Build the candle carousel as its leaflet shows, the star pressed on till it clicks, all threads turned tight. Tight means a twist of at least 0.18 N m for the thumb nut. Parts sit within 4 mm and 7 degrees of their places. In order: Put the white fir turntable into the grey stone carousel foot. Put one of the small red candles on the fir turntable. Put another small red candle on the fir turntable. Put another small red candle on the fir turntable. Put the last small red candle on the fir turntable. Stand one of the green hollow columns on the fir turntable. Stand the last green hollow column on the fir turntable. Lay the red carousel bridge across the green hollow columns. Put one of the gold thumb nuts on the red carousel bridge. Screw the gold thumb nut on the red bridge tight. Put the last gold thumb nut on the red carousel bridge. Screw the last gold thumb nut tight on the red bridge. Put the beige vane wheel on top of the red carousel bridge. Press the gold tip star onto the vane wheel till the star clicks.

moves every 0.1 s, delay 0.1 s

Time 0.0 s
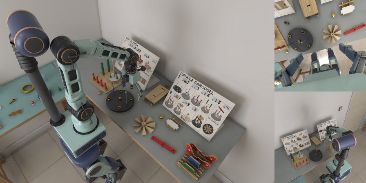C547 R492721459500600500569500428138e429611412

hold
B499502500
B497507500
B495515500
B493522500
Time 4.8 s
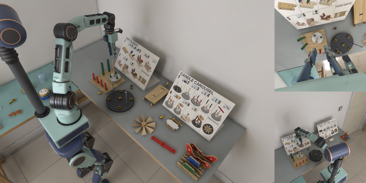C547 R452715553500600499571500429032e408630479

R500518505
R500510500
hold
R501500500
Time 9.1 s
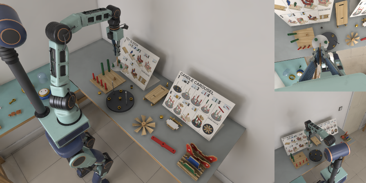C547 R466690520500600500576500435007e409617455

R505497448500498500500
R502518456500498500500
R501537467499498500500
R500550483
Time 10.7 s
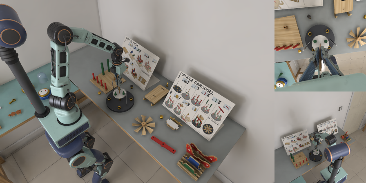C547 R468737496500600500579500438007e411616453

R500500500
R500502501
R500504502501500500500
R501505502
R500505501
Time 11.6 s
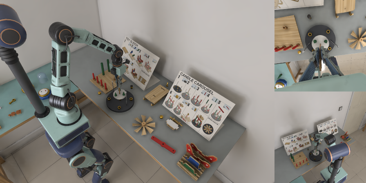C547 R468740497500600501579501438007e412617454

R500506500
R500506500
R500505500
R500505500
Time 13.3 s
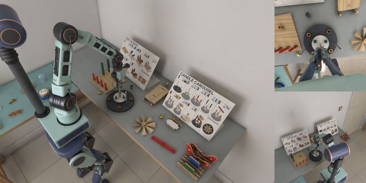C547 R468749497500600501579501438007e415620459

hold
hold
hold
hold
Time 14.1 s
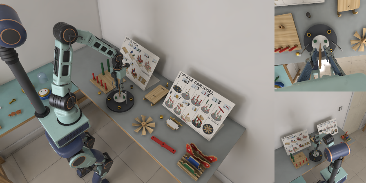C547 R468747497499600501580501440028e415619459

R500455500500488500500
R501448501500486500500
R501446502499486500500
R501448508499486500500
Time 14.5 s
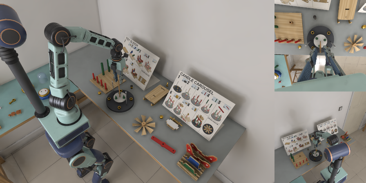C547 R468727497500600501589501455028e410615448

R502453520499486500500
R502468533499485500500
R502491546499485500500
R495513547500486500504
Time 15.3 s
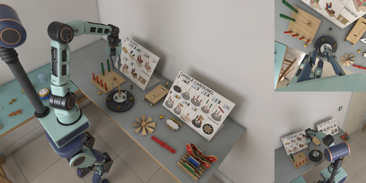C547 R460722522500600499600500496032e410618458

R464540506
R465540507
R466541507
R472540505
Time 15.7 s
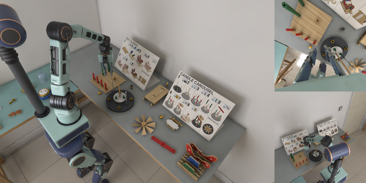C547 R444740525500600500600500499032e407619462

R481536503
R490528501
R496520500
R500511500
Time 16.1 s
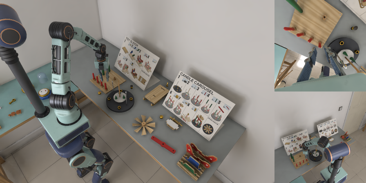C547 R437755526500600500600500499032e406623470

hold
R500501500500499500500
hold
hold
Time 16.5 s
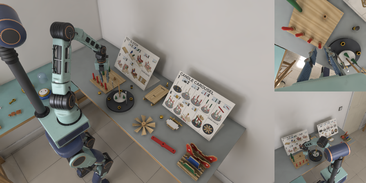C547 R437757526500600500600500500032e407624472

R499509501
R499519501501500501500e501509513
R499525501e503511516
R500524500
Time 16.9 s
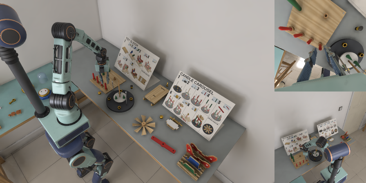C547 R437762526499600500600501500032e407626474

R500517500
R500510500
hold
hold
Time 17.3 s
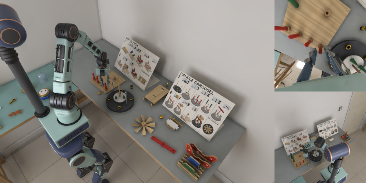C547 R437769526499600500600501500032e409630479

hold
R500500501500500500477
hold
hold
hold
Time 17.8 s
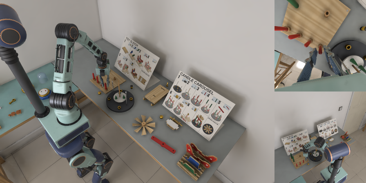C547 R437769526499600501600501500024e409630479

hold
hold
R500500500500500500496
hold
hold
R500500500500500500504
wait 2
R500489500
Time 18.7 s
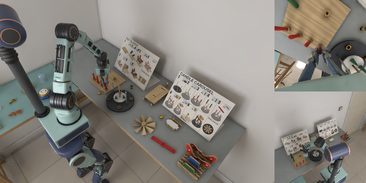C547 R437769526499600501600501500012e409630479

R500477498500501500500
R501467489500503500500
R503465478499506500500
R505475465499509500500
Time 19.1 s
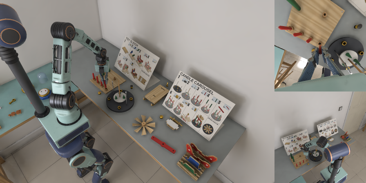C547 R437758523500600501600500497012e407625473

R506487456499511500500
R511494451499512500500
R515496452499512500500
R520496454499512500500
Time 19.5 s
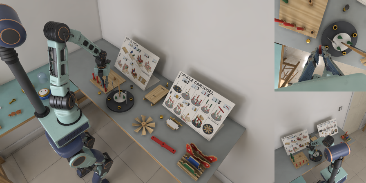C547 R441752504500600501598500480012e406617458

R524495457499512500500
R530493461499512500500
R534491466499511500500
R537491470499511500500
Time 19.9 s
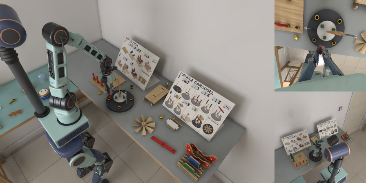C547 R453749486499600501593501462012e409614447

R536494475499510499500
R529507482499509499500
R518520490499506499500
R508524496500503499500e512509522
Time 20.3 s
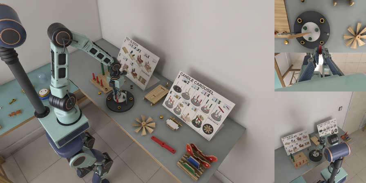C547 R467750476499600500586501450012e413615447

R502520499500501499500e508508517
R500514499
R500509500
hold
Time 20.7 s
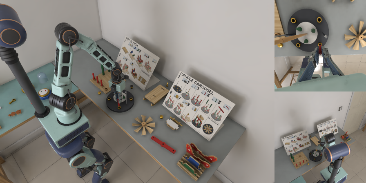C547 R468758475500600500586500448012e418618455

hold
hold
R500501500
R500503501501500501500
R501505502
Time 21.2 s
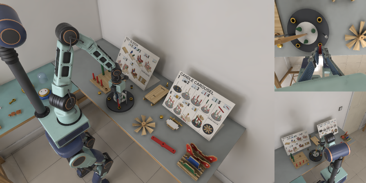C547 R468759476500600500586500448012e418619456

R501505501
R500505501
R500505500
R500505500
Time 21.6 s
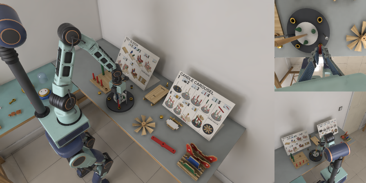C547 R468761476499600501586501448012e420620457

R500505500
R500505500
R500504500
R500504500
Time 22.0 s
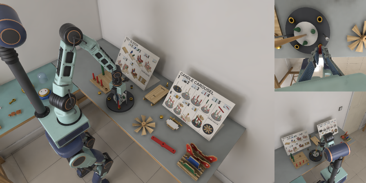C547 R468763476499600501586501448012e422621458

R500505500
R500506500
R500505500
R500503500
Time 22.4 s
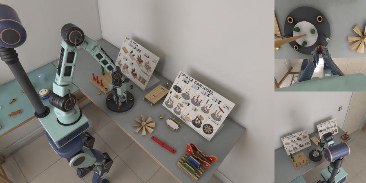C547 R468765476500600501586501448012e423622460

hold
hold
R500501500500500500515
hold
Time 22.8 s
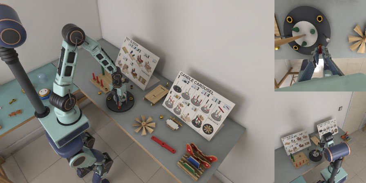C547 R468766476500600501586501448013e424622460

hold
hold
R500493500
R500481500
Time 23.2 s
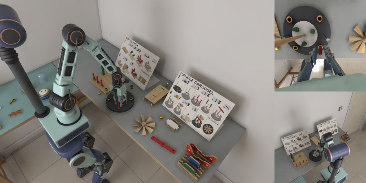C547 R468766476499600501586501448028e424622460

R499467501500502500500
R498456503500507500500
R491459513500512500500
R481474528499516500500
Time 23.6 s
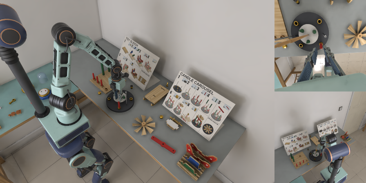C547 R468750477500600501582501442028e416617451

R473490540499518500500
R470501543499518500500
R468504542500518501500
R466501542501519501500
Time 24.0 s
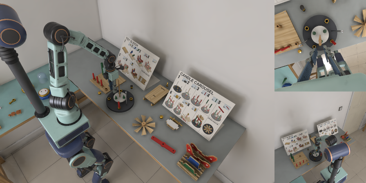C547 R455747494500600500564500423028e408615451

R466497540501519500504e483503514
R465495541500519500500e481504514
R466495543500519500500e483506517
R471497545500519500500
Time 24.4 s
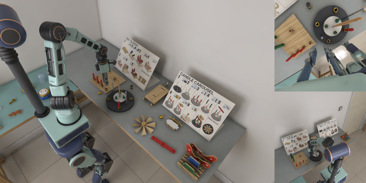C547 R440745512500600500540500408032e401617458

R475502545501518500500
R478509544501518500500
R483516537501516500500
R489524525501513500500
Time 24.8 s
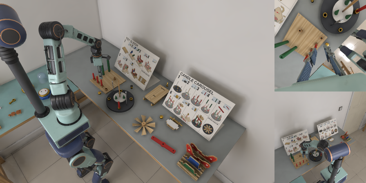C547 R429748531500600499513499401032e395623469

R495523511501509500500
R499517503501505501500
R501510501
R501504499501501500500
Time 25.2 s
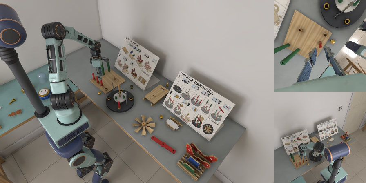C547 R427756536500600500501500400032e392629479

hold
hold
hold
R500510500
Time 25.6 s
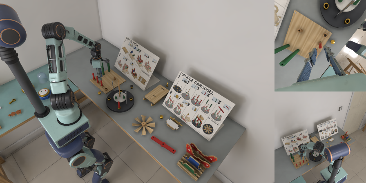C547 R427757536500600500500500400032e393629479

R501520499
R501525499
R501524500501500500500
R500517500
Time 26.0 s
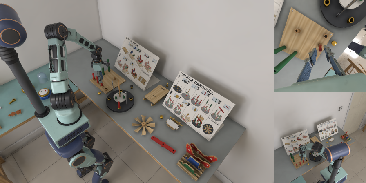C547 R427765536500600500501500400032e393632483

R500509499
R500504499
R500501500
hold
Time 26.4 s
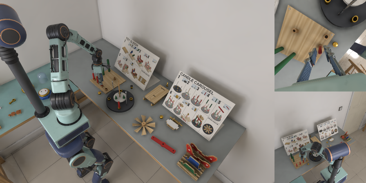C547 R427769535500600501500501400032e394634485

R500500500500500500478
R500500500
hold
hold
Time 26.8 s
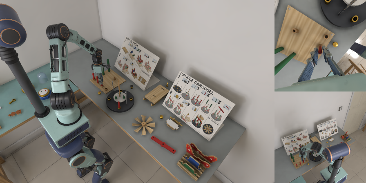C547 R427769535500600501500501400014e394634485

R500500500500500500495
hold
hold
hold
R500488500
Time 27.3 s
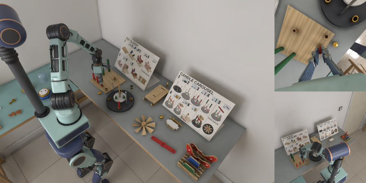C547 R427769535500600501500501400012e394634485

R501474499
R505463491500499501500
R512459482499498500500e500479471
R519463473499498500500e503480469
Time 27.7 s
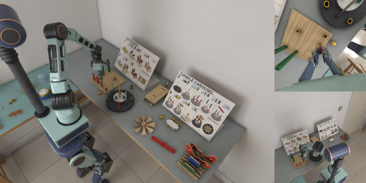C547 R428759534500600501501501400012e394629479

R523471464
R526482459499499500500
R526489455498498500500
R522499455498498500500
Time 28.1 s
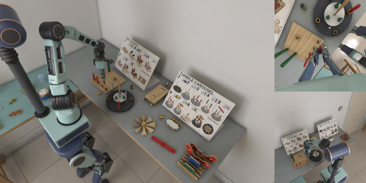C547 R438746519500600501503501400012e398620464

R518507455499498500500
R512516463
R507523473499499500500
R503524487
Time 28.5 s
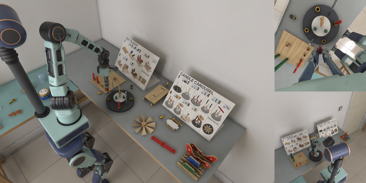C547 R446749501499600501506501400012e402617456

R502522495
R501516500
R500510500
R499504500
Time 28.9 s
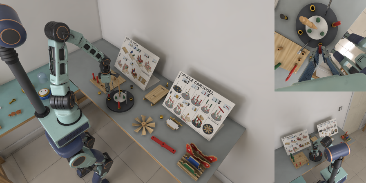C547 R447758497499600499507499400012e405620463

hold
hold
hold
R500500499
R499501498501500499500
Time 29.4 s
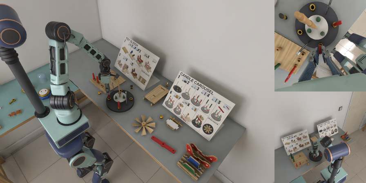C547 R447759497499600500507500400012e405620463

R499503498
R499504499
R500505500
R500505500
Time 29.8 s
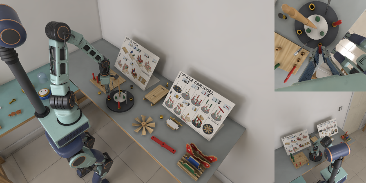C547 R446760497500600500507500400012e405620463

R500505500
R500505500
R500505500
R500504500
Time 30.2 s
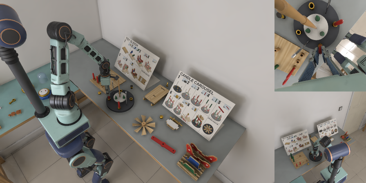C547 R447763497500600500507500400012e406621465

R500505500
R500505500
R500505500
R500504500
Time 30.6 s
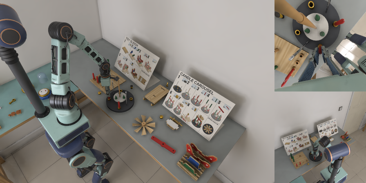C547 R447765497500600500507500400012e407622467

R500503500
R500502500
hold
hold
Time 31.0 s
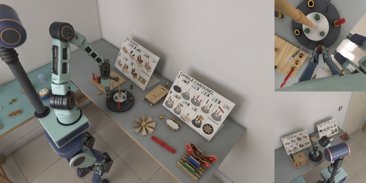C547 R447766497500600500507500400012e408622468

R500500500500500500515
hold
hold
hold
